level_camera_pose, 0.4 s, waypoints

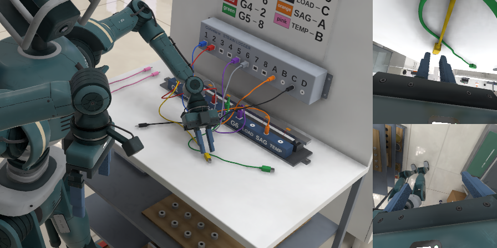R -115 679 763, 0 100 0, -24 0 -97, 110. L 157 1055 1410, 27 68 -69, 93 -1 36, 21. Base. Camera 1090, 5 56 82, 100 -8 0
R471670441500600500476500403110 L539764603527568431593499536021 B500500500

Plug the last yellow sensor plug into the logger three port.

L539769603
